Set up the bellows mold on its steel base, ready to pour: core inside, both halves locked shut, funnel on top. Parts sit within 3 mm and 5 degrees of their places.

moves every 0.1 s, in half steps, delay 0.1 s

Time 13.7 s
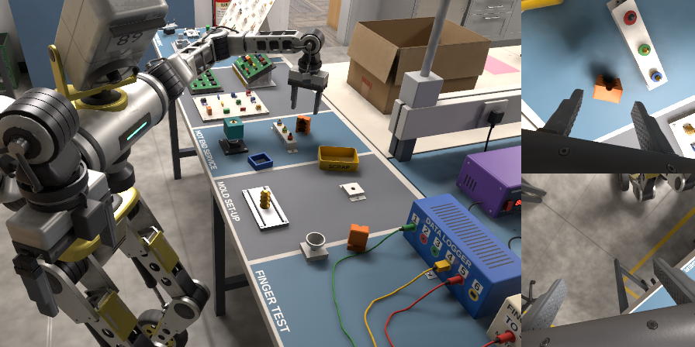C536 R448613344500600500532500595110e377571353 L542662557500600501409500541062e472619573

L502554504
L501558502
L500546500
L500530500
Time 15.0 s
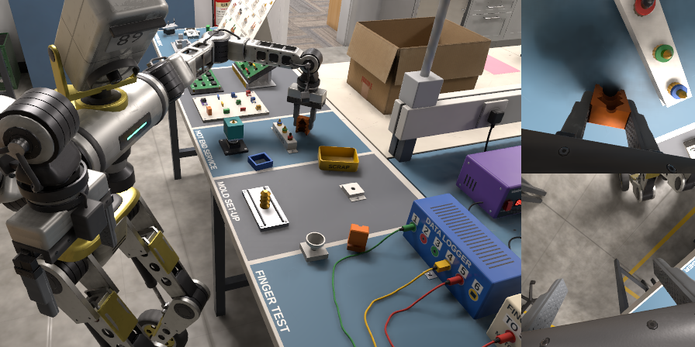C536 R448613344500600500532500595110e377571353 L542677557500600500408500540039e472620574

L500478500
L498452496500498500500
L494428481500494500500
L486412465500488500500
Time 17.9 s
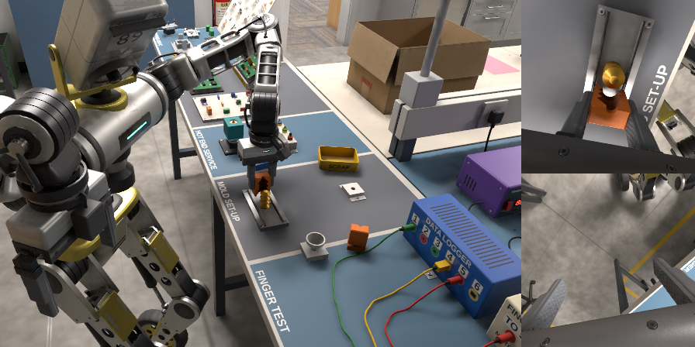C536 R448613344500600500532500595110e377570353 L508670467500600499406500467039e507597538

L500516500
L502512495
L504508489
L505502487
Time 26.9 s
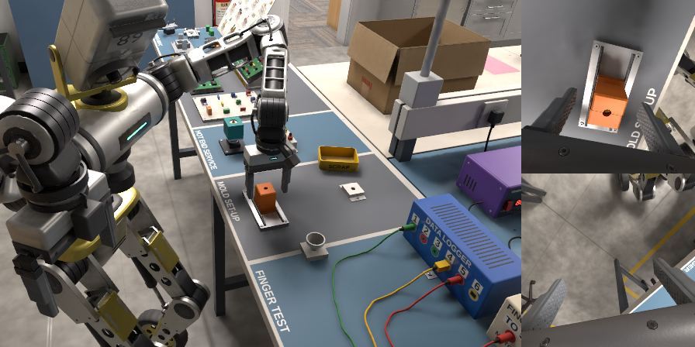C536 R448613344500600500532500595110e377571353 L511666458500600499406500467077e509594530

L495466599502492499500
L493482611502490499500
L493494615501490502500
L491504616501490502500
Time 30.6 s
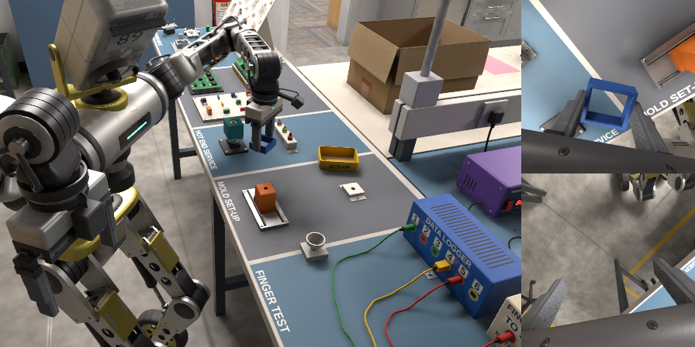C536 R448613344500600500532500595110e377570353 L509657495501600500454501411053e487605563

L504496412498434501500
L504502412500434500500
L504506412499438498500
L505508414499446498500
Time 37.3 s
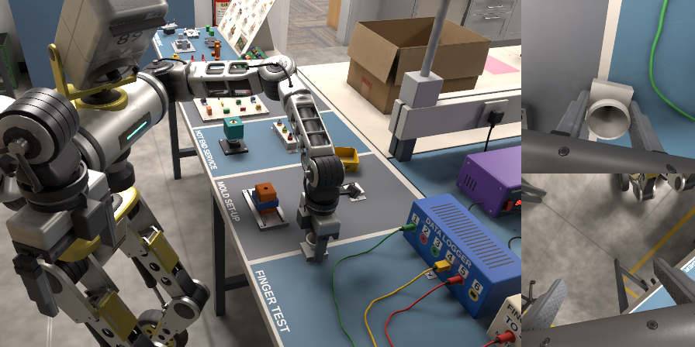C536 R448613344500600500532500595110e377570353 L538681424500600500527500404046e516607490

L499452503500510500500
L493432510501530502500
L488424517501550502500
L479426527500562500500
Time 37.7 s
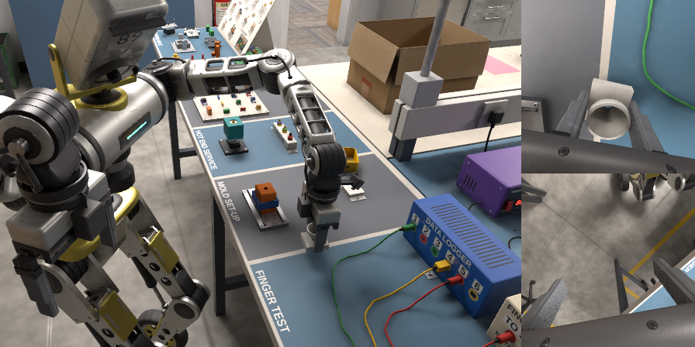C536 R448613344500600500532500595110e377570353 L537672425500600500516500401046e515602492

L471438537500566500500
L463454550500566500500
L459468556501566502500
L455480560503566501500
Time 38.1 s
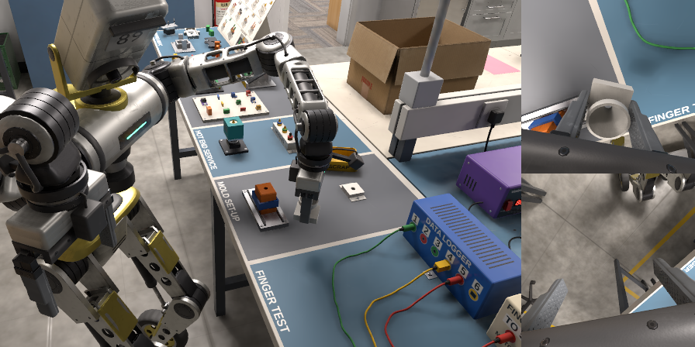C536 R448613344500600500532500595110e377570353 L531658432500600500469500405046e515596503

L454492563500566500500e491492568
L452500564500566500500
L452502564501566502500
L452506564501562502500
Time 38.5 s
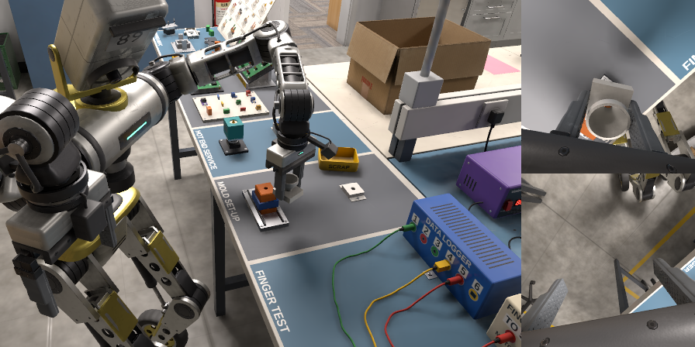C536 R448613344500600500532500595110e377570353 L521656446501600500427500432046e513594518

L456512562501556502500
L466522546500536500500
L479526527500516500500
L492518510
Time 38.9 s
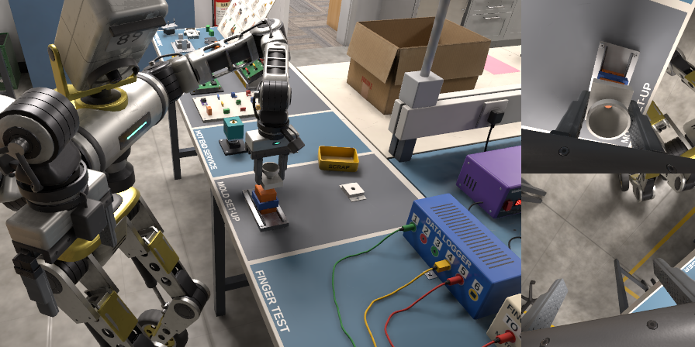C536 R448613344500600500532500595110e377570353 L512658458501600499406500465046e510598531

L499506503
hold
hold
L499510498500498500500
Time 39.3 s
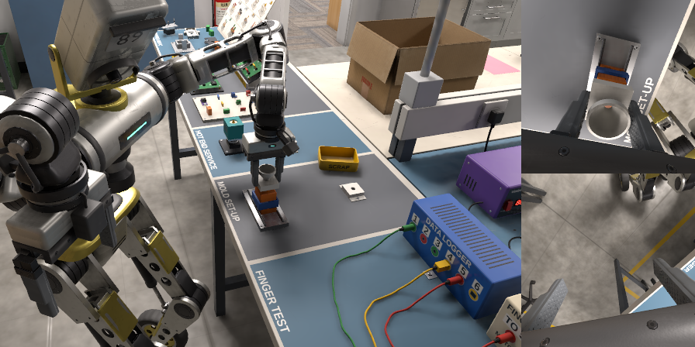C536 R448613344500600500532500595110e377570353 L511661460500600500405500467046e510599532

L499520498501496502500
L500520500
L500516500
L500516500
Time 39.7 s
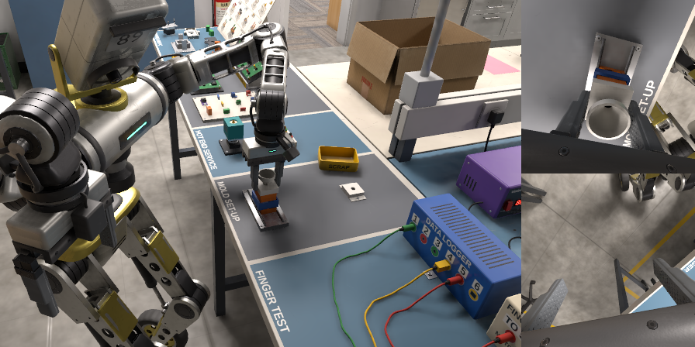C536 R448613344500600500532500595110e377570353 L511664460500600500406500466046e511600531

L500514500
L500508500
hold
hold
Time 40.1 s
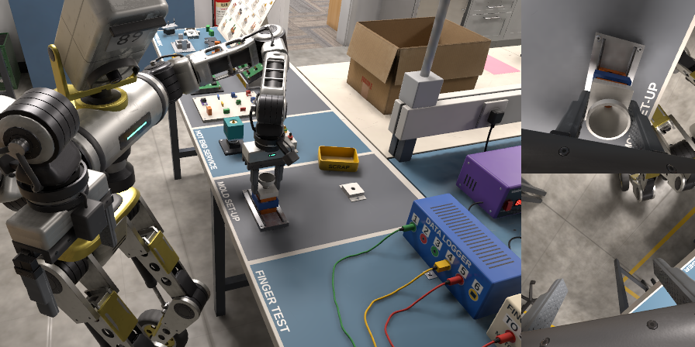C536 R448613344500600500532500595110e377570353 L511666460500600500406500466046e511602531

L500500500500500500522
hold
hold
hold
L500490500
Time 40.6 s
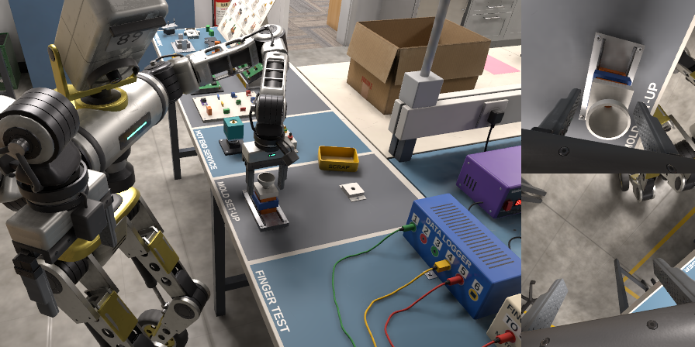C536 R448613344500600500532500595110e377570353 L511666460500600500406500466068e511602531

L500472500
L499446503e489472505
L497424508e483462512
L490414522
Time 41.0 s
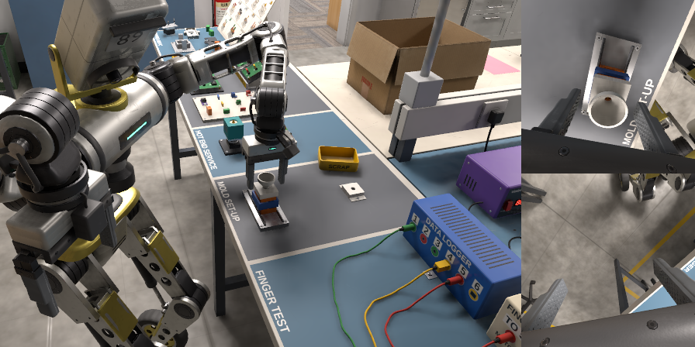C536 R448613344500600500532500595110e377570353 L510660460500600500406500466068e510599532

L480422544
L471442566
L464466585
L462486590
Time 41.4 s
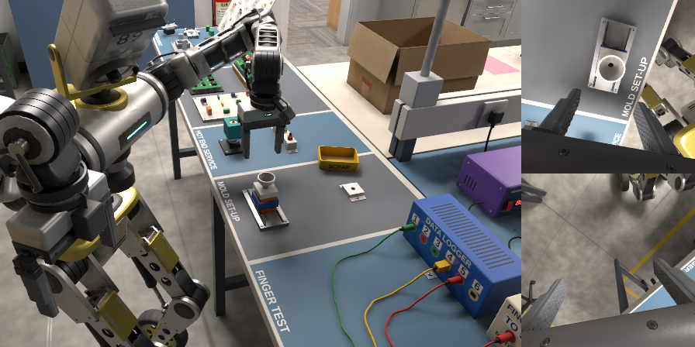C536 R448613344500600500532500595110e377570353 L506644469500600500406500466068e503594541

L461498588
L467502577
L475502557502500499500
L484502533
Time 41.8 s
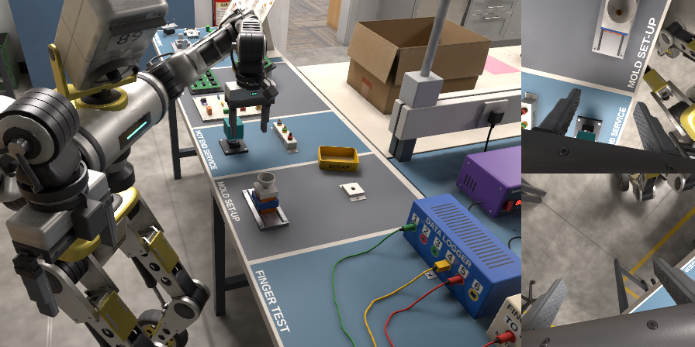C536 R448613344500600500532500595110e377570353 L498642487500600499406500466068e492601558

hold
L499500503
hold
hold
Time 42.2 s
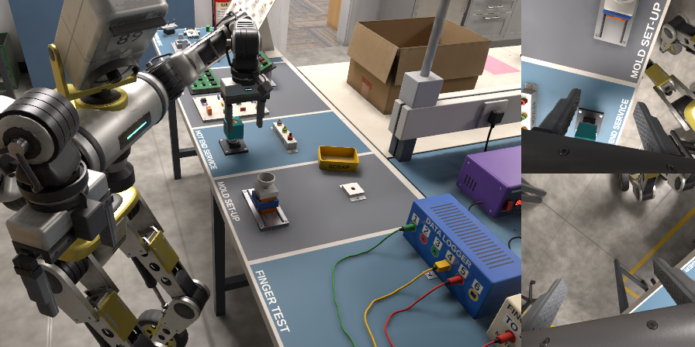C536 R448613344500600500532500595110e377570353 L496642492501600500406501466068e489603562

hold
hold
hold
hold
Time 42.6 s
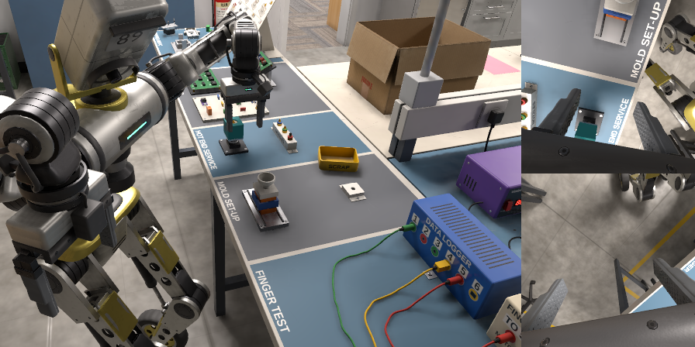C536 R448613344500600500532500595110e377570353 L496642492500600500406501466068e489603562

hold
hold
hold
hold
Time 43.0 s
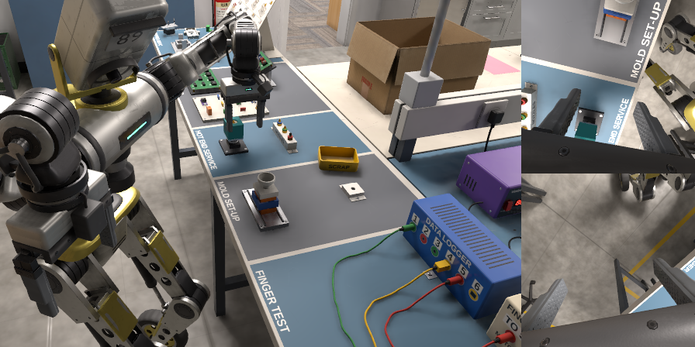C536 R448613344500600500532500595110e377570353 L496642492500600500406500466068e489603562

done
